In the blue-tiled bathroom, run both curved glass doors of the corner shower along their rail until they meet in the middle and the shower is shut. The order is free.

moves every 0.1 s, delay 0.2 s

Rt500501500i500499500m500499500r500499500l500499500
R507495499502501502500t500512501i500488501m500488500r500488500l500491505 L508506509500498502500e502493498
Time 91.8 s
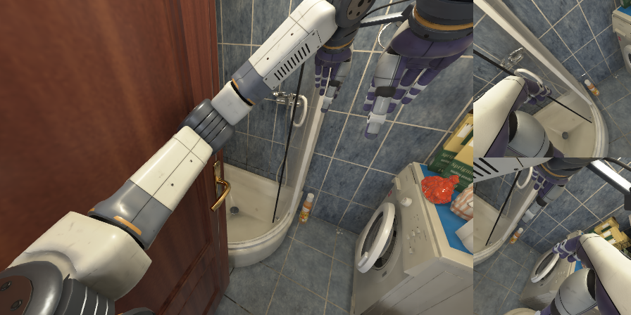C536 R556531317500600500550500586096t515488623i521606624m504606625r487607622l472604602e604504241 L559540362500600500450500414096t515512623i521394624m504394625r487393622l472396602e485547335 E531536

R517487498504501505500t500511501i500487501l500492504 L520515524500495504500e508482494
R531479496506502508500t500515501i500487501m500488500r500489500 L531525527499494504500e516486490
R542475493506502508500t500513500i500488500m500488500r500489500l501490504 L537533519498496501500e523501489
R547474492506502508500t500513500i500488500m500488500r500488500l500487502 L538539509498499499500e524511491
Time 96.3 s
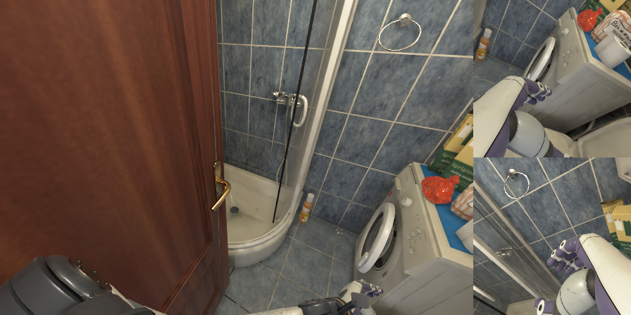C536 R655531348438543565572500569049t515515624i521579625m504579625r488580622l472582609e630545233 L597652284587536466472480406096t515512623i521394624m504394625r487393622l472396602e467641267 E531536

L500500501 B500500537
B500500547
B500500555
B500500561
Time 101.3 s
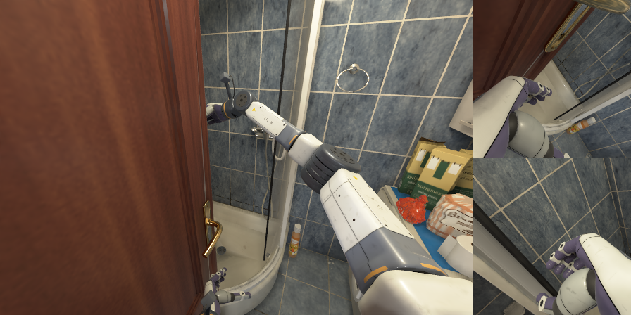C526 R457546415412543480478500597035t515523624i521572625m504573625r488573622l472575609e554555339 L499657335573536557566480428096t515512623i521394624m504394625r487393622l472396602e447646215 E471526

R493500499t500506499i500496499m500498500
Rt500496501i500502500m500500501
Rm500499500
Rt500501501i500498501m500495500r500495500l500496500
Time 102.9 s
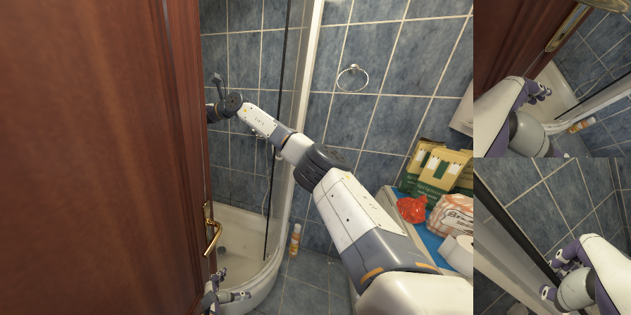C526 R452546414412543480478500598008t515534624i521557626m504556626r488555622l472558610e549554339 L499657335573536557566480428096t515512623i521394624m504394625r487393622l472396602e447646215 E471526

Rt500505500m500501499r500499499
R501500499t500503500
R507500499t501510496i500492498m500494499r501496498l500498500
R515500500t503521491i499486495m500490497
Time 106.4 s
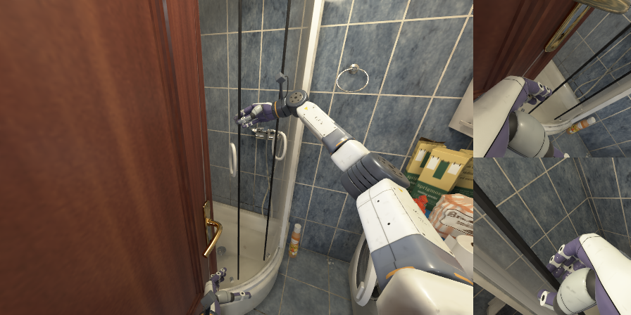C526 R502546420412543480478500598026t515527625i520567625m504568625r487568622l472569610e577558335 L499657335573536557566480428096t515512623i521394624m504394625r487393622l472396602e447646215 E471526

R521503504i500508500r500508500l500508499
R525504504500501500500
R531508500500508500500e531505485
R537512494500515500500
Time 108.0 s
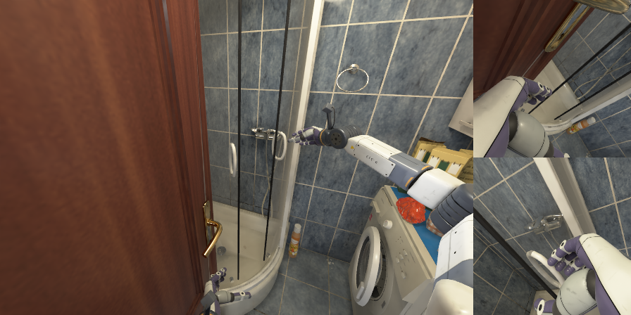C526 R562569433424543549554500584050t515514625i521579625m504579625r487580622l472582609e612563311 L499657335573536557566480428096t515512623i521394624m504394625r487393622l472396602e447646215 E471526

R503508514500512500500
R501502505
hold
hold
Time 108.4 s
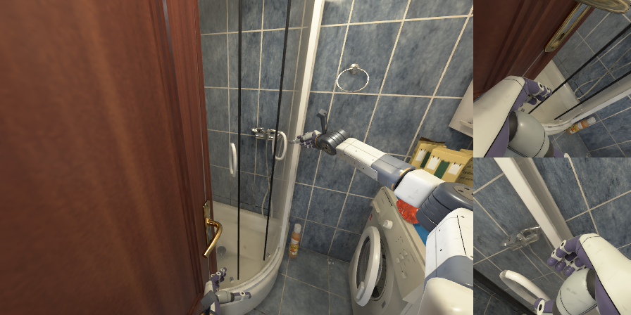C526 R567574441435543563570500572050t515514625i521580625m504579625r487580622l472582609e608565315 L499657335573536557566480428096t515512623i521394624m504394625r487393622l472396602e447646214 E471526

R492505508t500506500i500495500m500495500r500495500l500494500
R483510517
R479513520t500506500i500495500m500495500r500495500l500494500e480502517
R481512518t500501500i500499500m500499500r500496500
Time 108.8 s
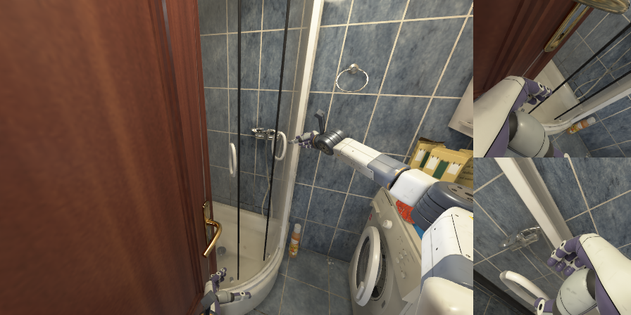C526 R565575444435542563570500572046t515517625i521577625m504577625r487578622l472579609e606565317 L499656336573536557566480428096t515512623i521394624m504394625r487393622l472396602e447646215 E471526

R486508514t501508498i500496499m500498499
R491506509t500500499i500499500m500499500
R496503505t500508499i500496500m500498500
Rt501512498i500493499m500496500
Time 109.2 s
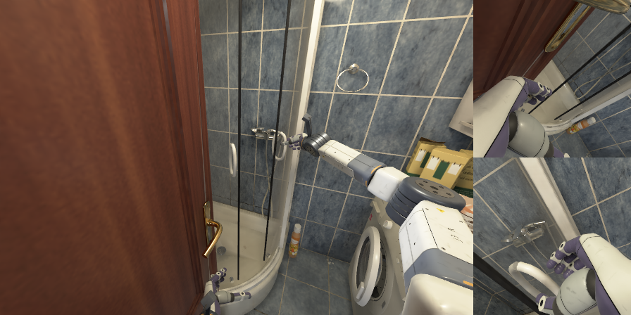C526 R558580450435543563570500572036t515523624i521573625m504574625r487573622l472575609e598567323 L499657335573536557566480428096t515512623i521394624m504394625r487393622l472396602e447646215 E471526

R499500500t501516497i500491498m500495499
Rt500500501i500498500m500498500r500494500l500493500
Rt500505499i500496500m500497500r500493500l500492500
Rt501515495i500492498m500495499
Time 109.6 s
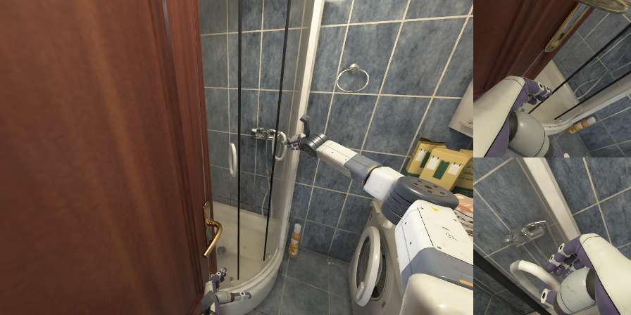C526 R557581451435543563570500572019t516534622i521565624m504569625r487572622l472575609e596567324 L499657335573536557566480428096t515512623i521394624m504394625r487393622l472396602e447646215 E471526

Rt503526489i500485495m501491497r500495500l500495500
Ri500488496m501492497
Ri500491498m500494499r500496500l500496500
R504499500t503517493i499490497m500495499r501495498
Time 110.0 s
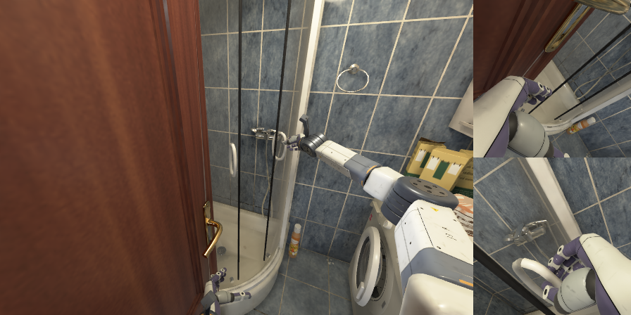C526 R556581451435543563570500572006t516540621i521559622m504563623r487564622l472566609e597567325 L499657335573536557566480428096t515512623i521394624m504394625r487393622l472396602e447646215 E471526

R500499495i499489497r501494498l501497500
R494499489t503519492i499488496m500494499l501497500
R484499480i500486495m500492498l500497500
R476499472t502518492i500484494m500490497l500497500
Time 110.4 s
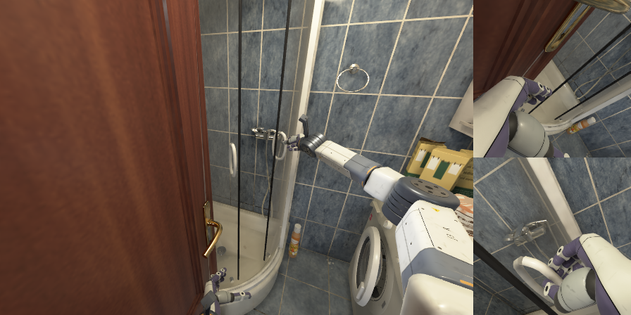C526 R556581450435543563570500572004t516542620i520559624m504563624r487564622l472563609e597567324 L499657335573536557566480428096t515512623i521394624m504394625r487393622l472396602e447646214 E471526

R469499467i499482493m500489496
R465499465l500498500
R464499465t502519491
R464499466
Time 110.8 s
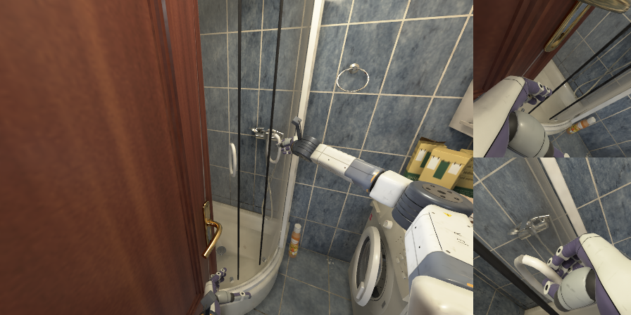C526 R545581440436543564570499571003t516543621i521559624m504562625r488564622l472559609e601568321 L499657335573536557566480428096t515512623i521394624m504394625r487393622l472396602e447646214 E471526

R463499468
R463499469
R466499472e494499505
R470499476
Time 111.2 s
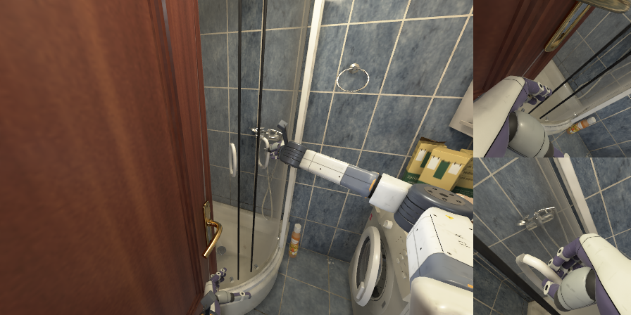C526 R530581427436543564570499571003t516542621i520558624m504561624r487563622l472558609e602569320 L499657335573536557566480428096t515512623i521394624m504394625r487393622l472396602e447646214 E471526

R477499481
R483499486t501521491i500484494m501491497r500497499l500499500
R489499489
R492499492
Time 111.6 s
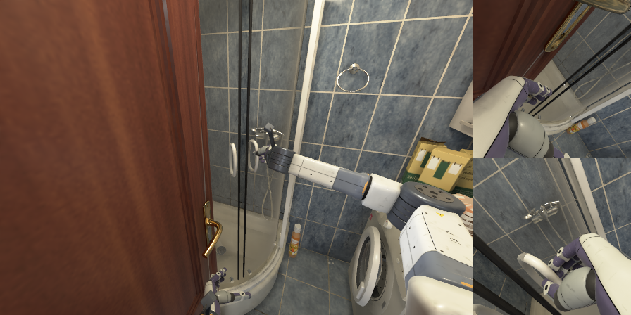C526 R519581419436543564570500571002t517542622i520558624m504560624r488562621l472558609e599570322 L499657335573536557566480428096t515512623i521394624m504394625r487393622l472396602e447646214 E471526

R495499494t501522490i499482493m500490496l500499500
hold
hold
hold
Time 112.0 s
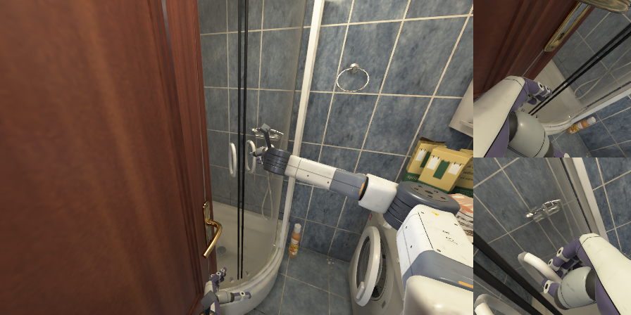C526 R517581418436543564570500571002t516543622i519558625m504560625r487563621l472557609e597570323 L499657335573536557566480428096t515512623i521394624m504394625r487393622l472396602e447646214 E471526

R496500494i502481492m501489495l500499500
R494500492
R493500492
Rt500520490m500488494
R494498493
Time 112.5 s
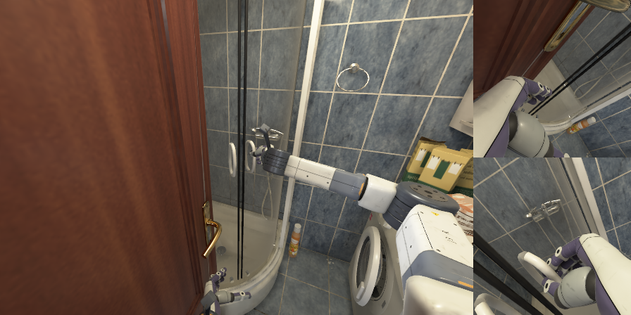C526 R516581417436543564570500571000t517544622i524558625m505560625r487563622l472556609e597570323 L499657335573537557566480428096t515512623i521394624m504394625r487393622l472396602e447646214 E471526

hold
R495498493t499514493i496485494m500491496r500497499
R502498497t500505498i498495499m500497499r500499500
R508498500t500499500i501501500m500501500r500501500l500501500
R509499500t500497500i502503500m500504500r500503500l500504500
R507499500t500497500i502505500m500506500r500506500l500506500
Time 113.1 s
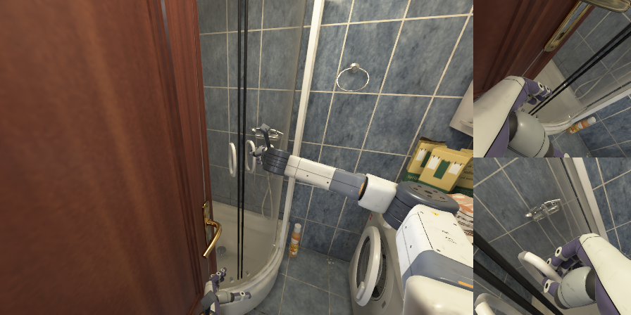C526 R516581417435543563570500572001t517543622i523558625m505560625r487564621l472556609e597570323 L499657335573537557566480428096t515512623i521394624m504394625r487393622l472396602e447646214 E471526

Rt499485501i500513500m500512500r500510500l500512501
Rt498483500i498511500m499508500r500505500l500510501
Rt498483500i497507500l500510500
Rt499493500m499500500l501507499
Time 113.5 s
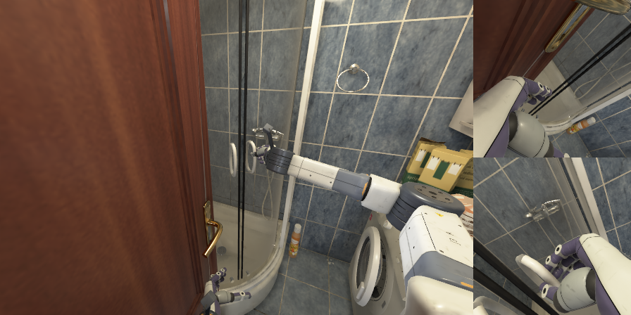C526 R518581418435543563570500572016t517534624i525564625m505567625r487569622l472562609e599570323 L499657335573536557566480428096t515512623i521394624m504394625r487393622l472396602e447646215 E471526

R499500500t500500501i498500500
R500499499
R503495492500502500500
R505491483499503499500
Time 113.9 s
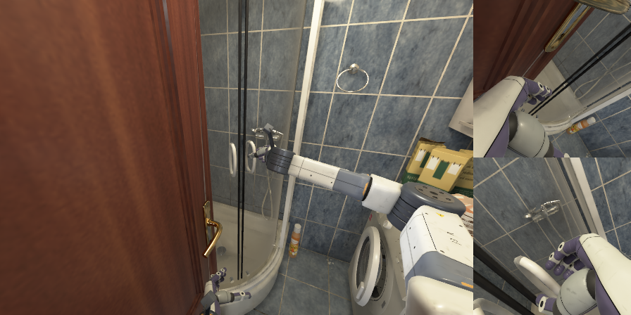C526 R519581418435543563570500572036t515520624i522571625m504571625r487572622l473573609e599570322 L499657335573536557566480428096t515512623i521394624m504394625r487393622l472396602e447646215 E471526

R500487475499503499500
R491486472499503499500
R478491477498504499500
R468497485498504499500
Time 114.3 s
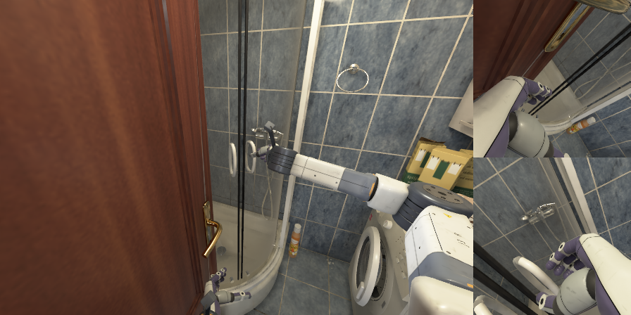C526 R520577412438544565572500569034t515523624i521571625m504571625r487572622l473574609e601569321 L499657335573536557566480428096t515512623i521394624m504394625r487393622l472396602e447646215 E471526

R463504495499503499500e468501521
R464509503499503499500e467502520
R473509510499503499500e470505516
R481510513499504499500
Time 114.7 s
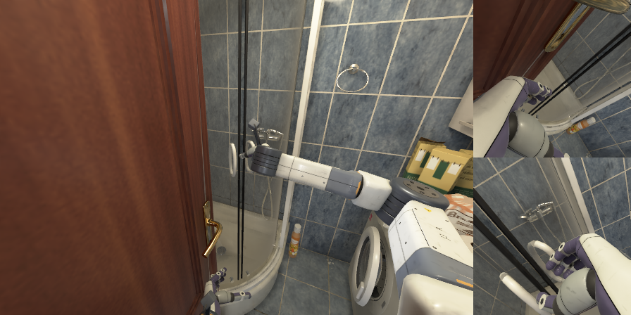C526 R508575405442546567576500565034t515523624i521571625m504571625r487572622l473574609e592569327 L499657335573536557566480428096t515512623i521394624m504394625r487393622l472396602e447646215 E471526

R489509514499504499500
R494507512499503499500
R503504508
R509501505
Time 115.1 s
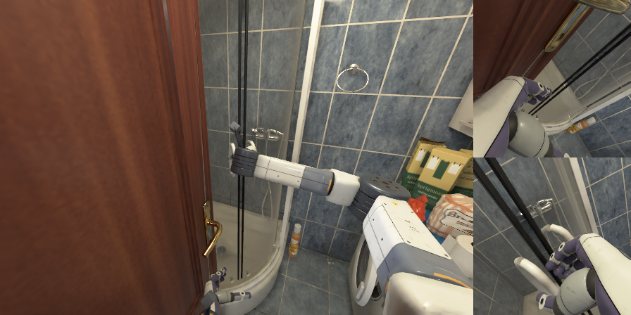C526 R499579410447548570579500561034t515523624i521571625m504571625r487572622l473574609e581571333 L499656335573536557566480428096t515512623i521394624m504394625r487393622l472396602e447646215 E471526

R514500505
R513500505
R510500504
Rt499508499
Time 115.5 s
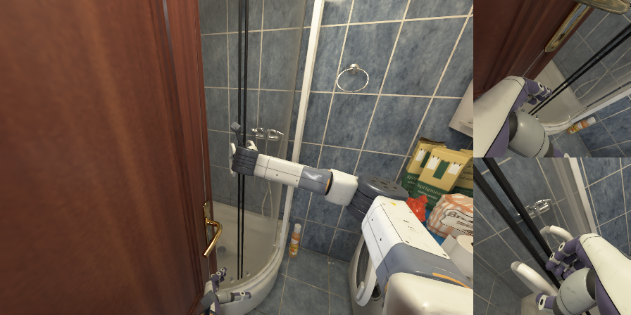C526 R502580413447548570580500560037t516519625i521571625m504571625r487572622l473574609e581571332 L499656335573536557566480428096t515512623i521394624m504394625r487393622l472396602e447646215 E471526

Rt499510499
Rt499511498
R502500500t499509498i500503500m500504500r500503500l500503500
R495500497t499509498m500505500
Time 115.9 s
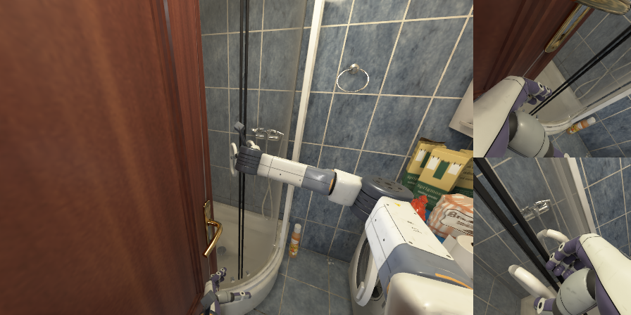C526 R504580414447548570580500560040t516516625i521571625m504571625r487572622l473574609e583571332 L499656336573536557566480428096t515512623i521394624m504394625r487393622l472396602e447646215 E471526

R490498492t499503499i500507500m500507500r500507500l500506500
R495493485t499489500i500515500m500515500r501514500l500513501
R506488480t500483501m500513500r500514500
R519481473
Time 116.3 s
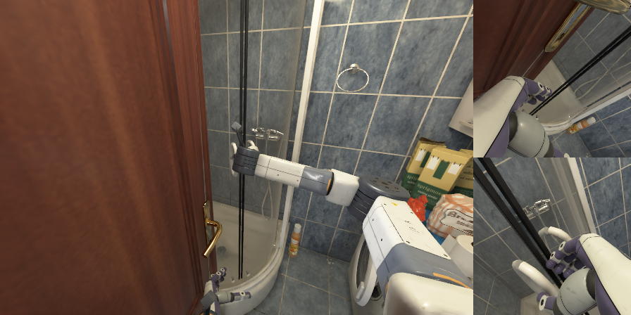C526 R501580412448548570580500560037t515523623i521575625m504575625r487575622l473577609e581571332 L499657335573536557566480428096t515512623i521394624m504394625r487393622l472396602e447646215 E471526

R528476467t501492500l500503499
R533475466r500501500
R534476469
R530481476
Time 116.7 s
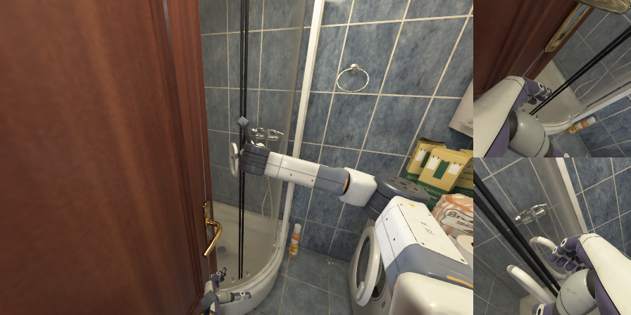C526 R508573401448548570580500560066t515507624i521588625m504588625r487589622l473588610e590568329 L499656335573536557566480428096t515512623i521394624m504394625r487393622l472396602e447646215 E471526

R524486484
R514492492
hold
hold
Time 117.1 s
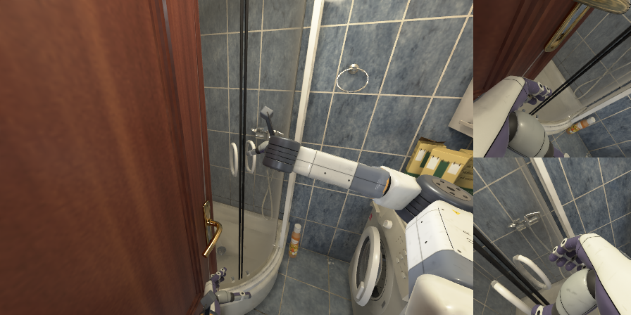C526 R521564390448548570580500560068t515506624i521588625m504588625r487589622l473590609e602564321 L499656336573536557566480428096t515512623i521394624m504394625r487393622l472396602e447646215 E471526

hold
hold
hold
hold
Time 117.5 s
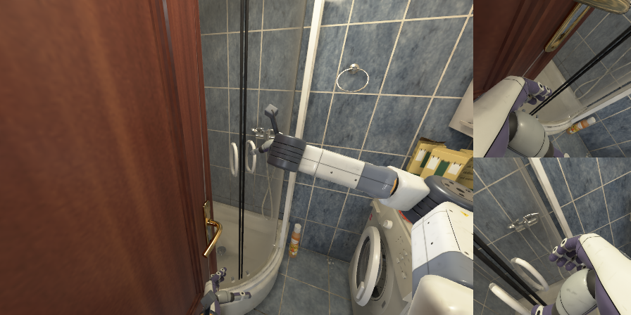C526 R522563389448548570580500560068t515506624i521588625m504588625r487589622l473590609e603564320 L499656335573536557566480428096t515512623i521394624m504394625r487393622l472396602e447646215 E471526

hold
hold
hold
hold
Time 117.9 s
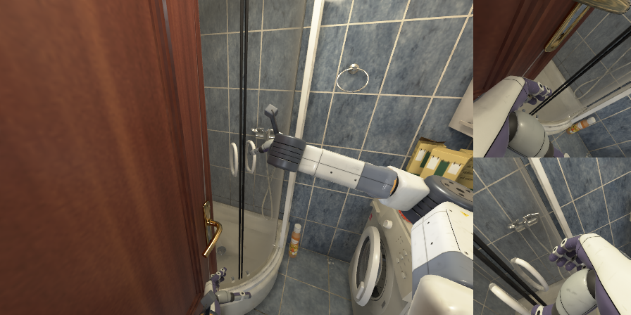C526 R522563390448548570580500560068t515506624i521588625m504588625r487589622l473590609e603564320 L499656335573536557566480428096t515512623i521394624m504394625r487393622l472396602e447646215 E471526

hold
hold
hold
hold
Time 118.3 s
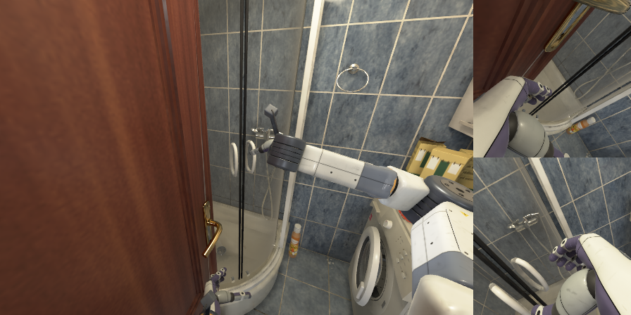C526 R522563390448548570580500560068t515506624i521588625m504588625r487589622l473590609e603564320 L499656335573536557566480428096t515512623i521394624m504394625r487393622l472396602e447646215 E471526

done
